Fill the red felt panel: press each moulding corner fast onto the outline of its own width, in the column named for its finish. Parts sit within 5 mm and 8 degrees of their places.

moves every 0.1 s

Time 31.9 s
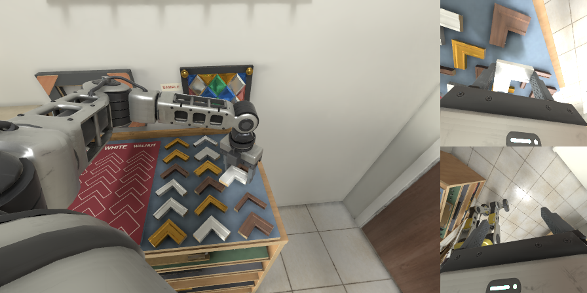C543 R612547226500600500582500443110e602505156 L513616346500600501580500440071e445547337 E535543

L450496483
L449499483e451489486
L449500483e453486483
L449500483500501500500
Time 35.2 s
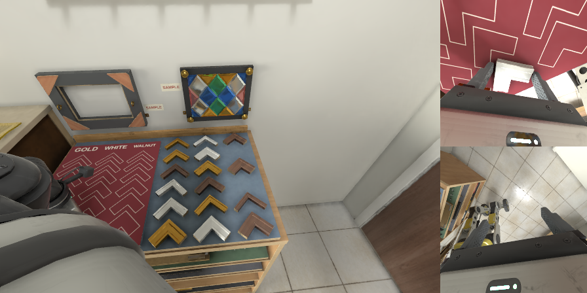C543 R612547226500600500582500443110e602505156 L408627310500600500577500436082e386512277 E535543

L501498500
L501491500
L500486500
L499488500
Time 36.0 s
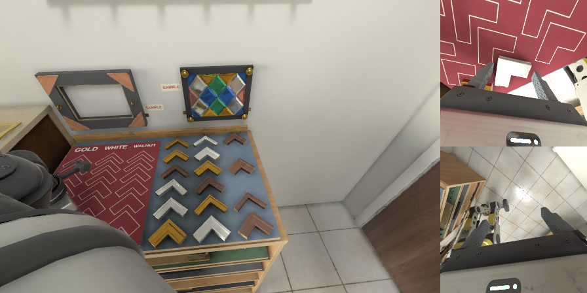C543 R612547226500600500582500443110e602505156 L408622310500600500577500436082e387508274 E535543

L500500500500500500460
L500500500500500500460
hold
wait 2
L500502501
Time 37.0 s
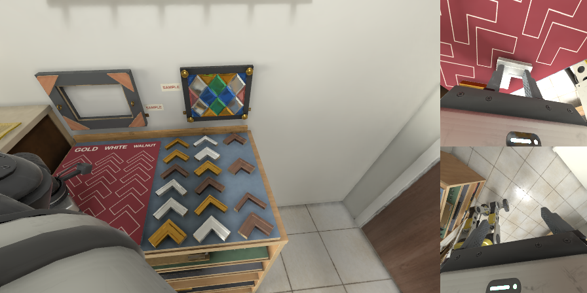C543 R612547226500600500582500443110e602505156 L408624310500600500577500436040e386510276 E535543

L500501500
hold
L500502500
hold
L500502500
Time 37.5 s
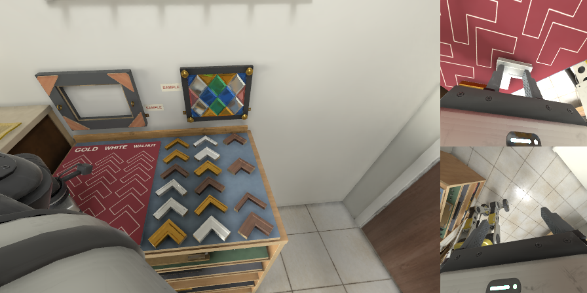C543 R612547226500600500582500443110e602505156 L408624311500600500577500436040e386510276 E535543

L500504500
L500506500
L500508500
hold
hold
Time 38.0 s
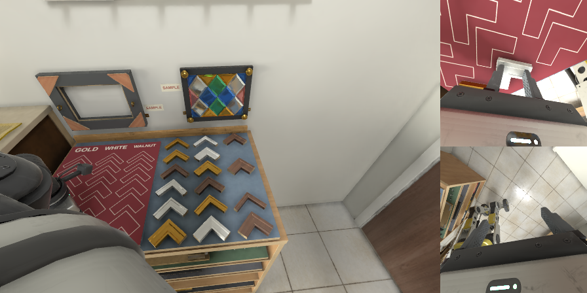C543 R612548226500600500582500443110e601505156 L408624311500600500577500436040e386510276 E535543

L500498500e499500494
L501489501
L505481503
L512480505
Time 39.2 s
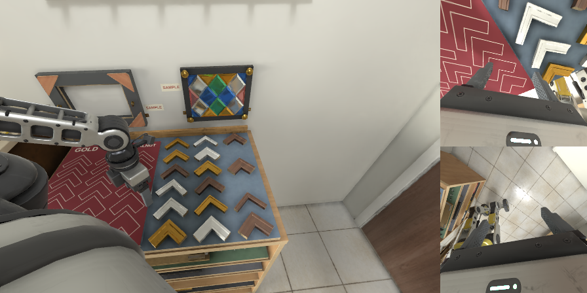C543 R612547226500600500582500443110e602505156 L447615330497600497577500436084e391524299 E535543

L549500524499501501500
L548500524498501501500
L548500523
L548500523499500501500
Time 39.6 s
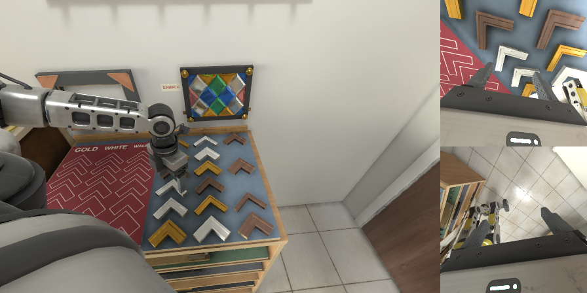C543 R612547226500600500582500443110e602505156 L468615340495600494577500436084e404535318 E535543

L548500524499500501500
L548500523499500501500
L548500524499501501500e548512527
L548500524499501501500
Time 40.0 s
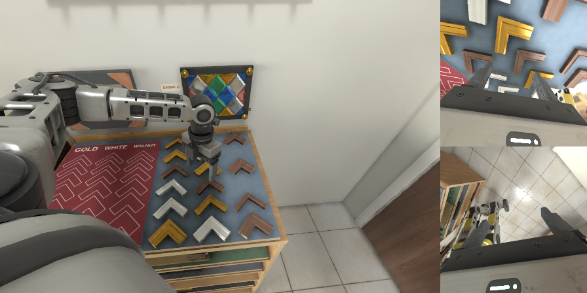C543 R612547226500600500582500443110e602505156 L486615349493599492577500436084e424543331 E535543

L549500524499500501500
L548501523499500501500
L548500523
L547501523500500500500
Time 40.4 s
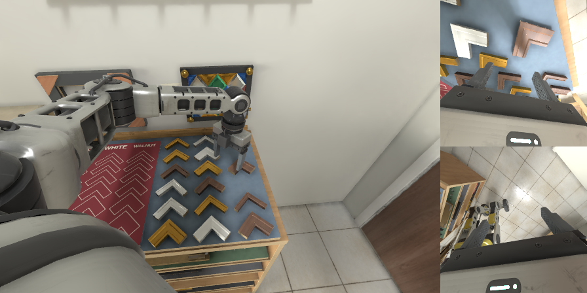C543 R612547226500600500582500443110e602505156 L510615361492599490576500435084e447547338 E535543

L541507521499500500500
L533512518
L522515512
L512516507501501500500
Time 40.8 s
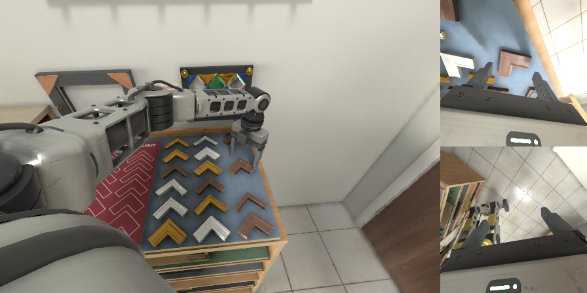C543 R612547226500600500582500443110e602505156 L523620367491599489576499435084e466550337 E535543

L504512504
L501507502
hold
hold
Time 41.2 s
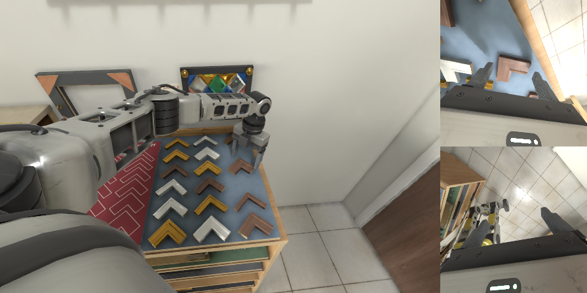C543 R612547226500600500582500443110e602505156 L524623368491599489576500435084e469551336 E535543

hold
L499509500
L500516500
L500516500500500501500e507505497
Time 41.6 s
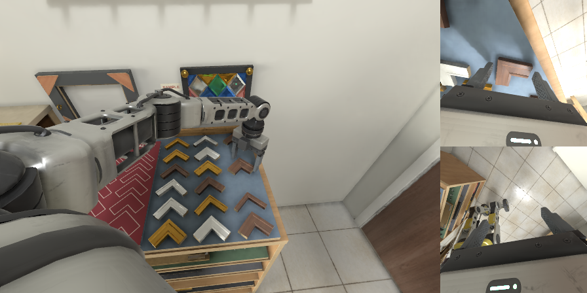C543 R612547226500600500582500443110e602505156 L524627368491599489576500435084e470553336 E535543

L500511500e506501499
L500506500
hold
hold
L500500500500500500477
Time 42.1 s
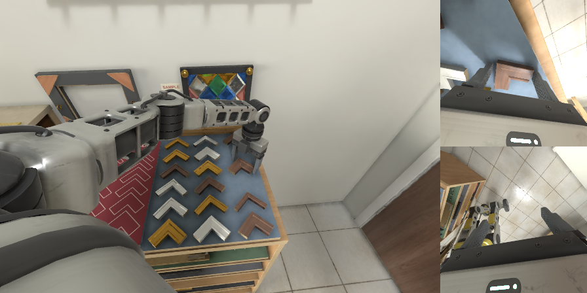C543 R612547226500600500582500443110e602505156 L524629368490599489576500435084e472553335 E535543

hold
hold
hold
L500498500
L499489499
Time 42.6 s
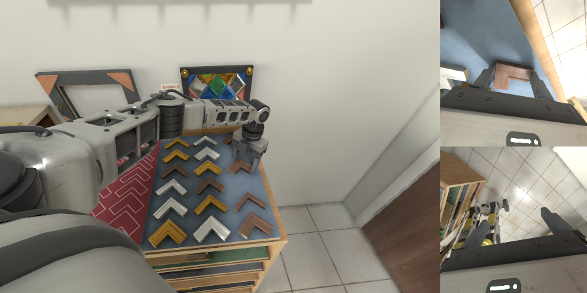C543 R612547226500600500582500443110e602505156 L524629368490599489576500435071e472553335 E535543

L496479498
L488472493
L479470487
L467478480
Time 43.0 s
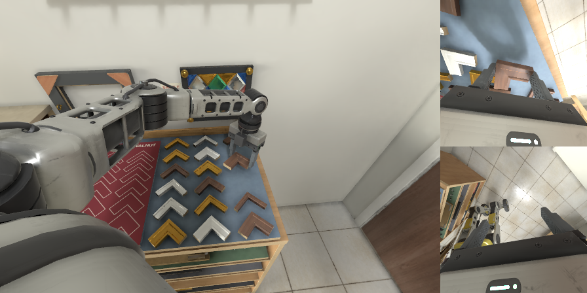C543 R612547226500600500582500443110e602505156 L519618365491599490576501435071e461549338 E535543

L458488474499499500500
L453496471
L453499470e448491491
L453501470
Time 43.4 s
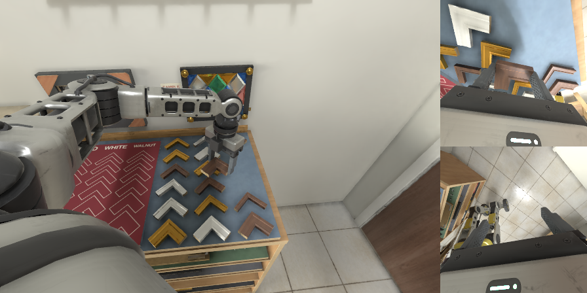C543 R612547226500600500582500443110e602505156 L499615353491599490576500436071e437545336 E535543

L453501470
L452501470
L453500470
L453500471500499500500
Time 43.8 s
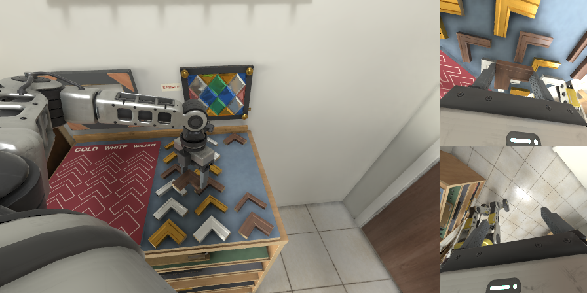C543 R612547226500600500582500443110e602505156 L479615340491599490576500436071e417541327 E535543

L453500471
L453500471
L454500471
L454500471
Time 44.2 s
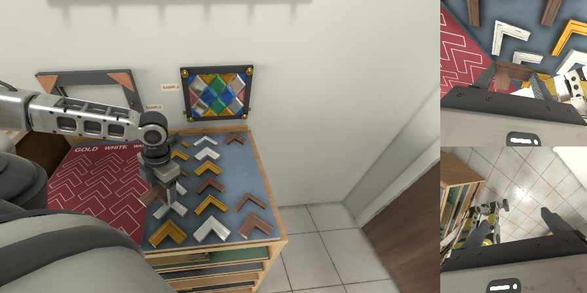C543 R612547226500600500582500443110e602505156 L458615327491599490577500436071e400532313 E535543

L454501472
L459504475e480478464
L466507479
L476510485
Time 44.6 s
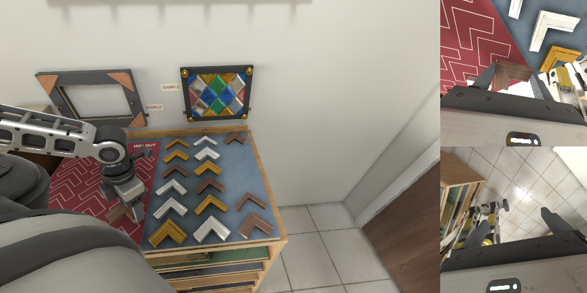C543 R612547226500600500582500443110e602505156 L440617316491599490577500436071e390522297 E535543

L485512491
L493509496
L497506499
L499503500500499500500
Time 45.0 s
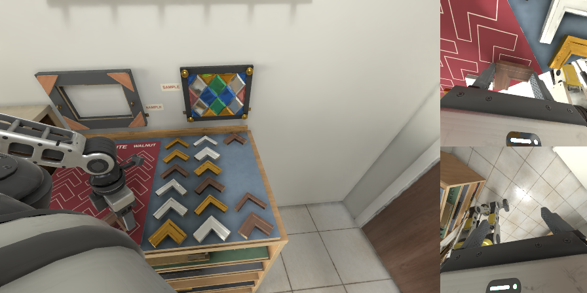C543 R612547226500600500582500443110e602505156 L436621313491599490577500436071e390520296 E535543

hold
hold
L501506500
L501512500499501500500
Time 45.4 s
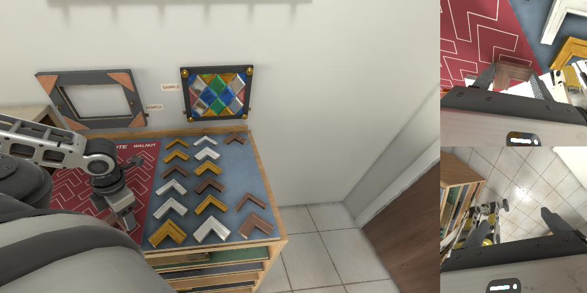C543 R612547226500600500582500443110e602505156 L436621313491599490578500437071e390521297 E535543

L501513500
L500510500500500500511
L500505500
L500500500
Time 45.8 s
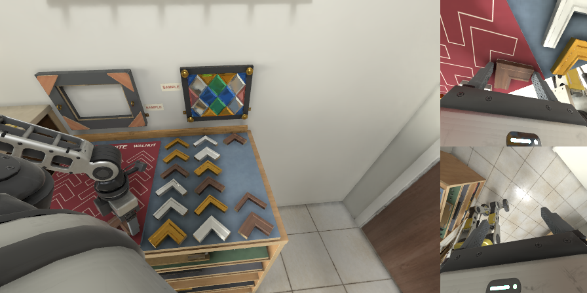C543 R612547226500600500582500443110e602505156 L436626313491599489577500436082e391523300 E535543

L500492500
L500485500
L500488500
L500495500
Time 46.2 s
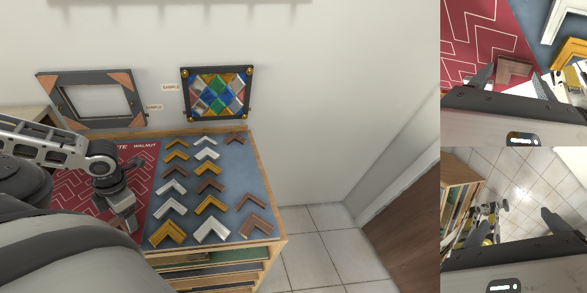C543 R612547226500600500582500443110e602505156 L436622313491599489577500436082e390521297 E535543

hold
hold
L500500500500500500460
L500500500500500500460
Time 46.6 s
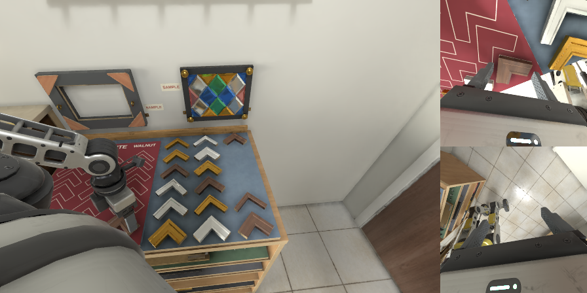C543 R612547226500600500582500443110e602505156 L436621313491599489577500436067e390521297 E535543

L500500500500500500473
hold
hold
L500503500
L500506500
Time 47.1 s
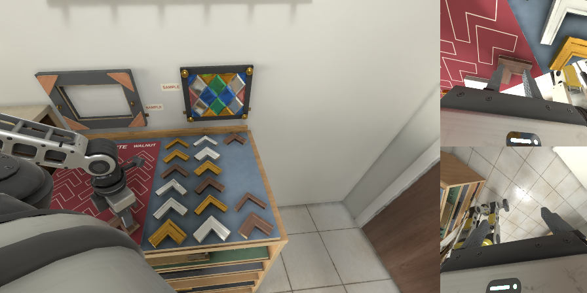C543 R612547226500600500582500443110e602505156 L436622313491599489577500436040e390521297 E535543

L500506500
hold
L500501500
L500501500
L500502500
hold
L500502500
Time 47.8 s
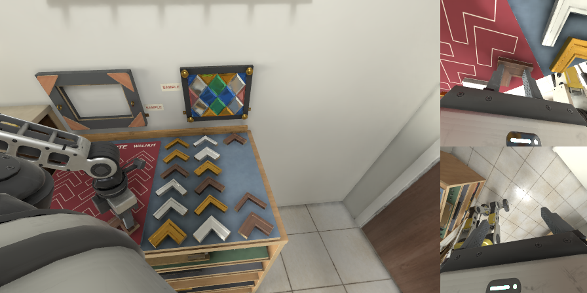C543 R612547226500600500582500443110e602505156 L436624313491599489577500436040e391522298 E535543

L500503500
L500505500
L500507500
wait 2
L500498500
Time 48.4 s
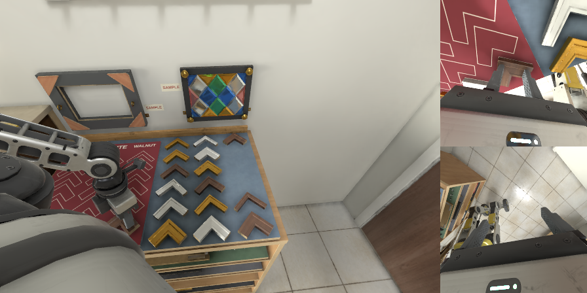C543 R612548226500600500582500443110e602505156 L436624314491599489577500436040e391522299 E535543

L501489499
L506482499
L513481498499499501500
L526486496498499502500
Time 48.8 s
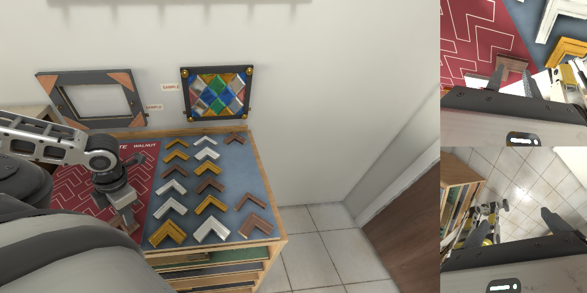C543 R612547226500600500582500443110e602505156 L439617313491599489578500437040e390521297 E535543

L537491494497499502540
L545495492497499503540
L549500491496499503536
L545506492496499503500
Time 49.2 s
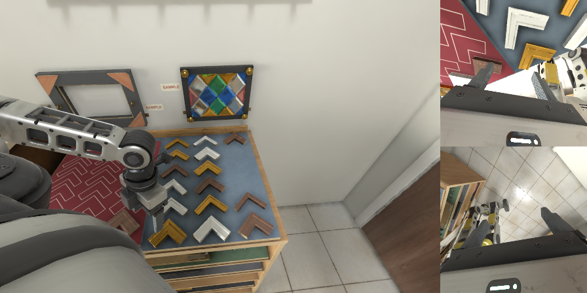C543 R612547226500600500582500443110e602505156 L458615310487598484578500438084e399532312 E535543

L536512494498499502500e533525533
L524515496499499501500e525516522
L514514498e516511512
L506511499499500500500e508508505
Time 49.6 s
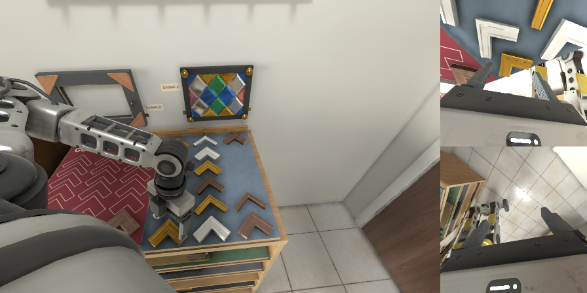C543 R612547226500600500582500443110e602505156 L469620308485597481579501439085e411541323 E535543

L502506500
L501503500
hold
hold
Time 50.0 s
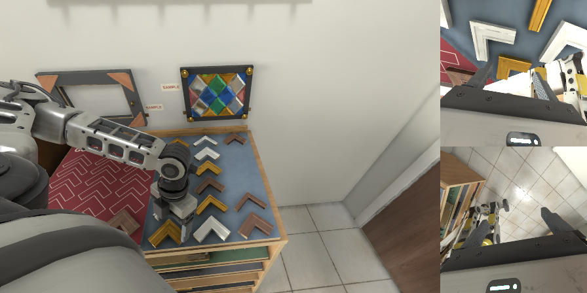C543 R612547226500600500582500443110e602505156 L470623308485597481579500439085e412542323 E535543

hold
L500508500
L500515499500501500500
L500516499
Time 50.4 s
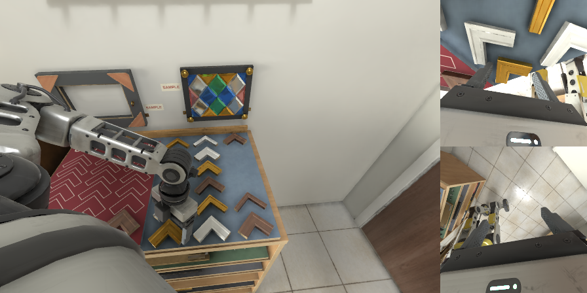C543 R612547226500600500582500443110e602505156 L470627307485597481579500438085e412544324 E535543

L500511500
L500506500
hold
hold
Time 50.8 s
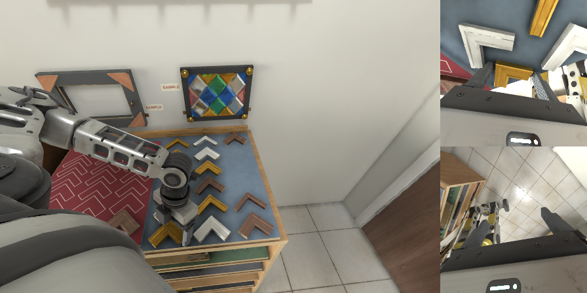C543 R612547226500600500582500443110e602505156 L470629307485597481579500438085e413545324 E535543

L500500500500500500476
hold
hold
hold
L500498500
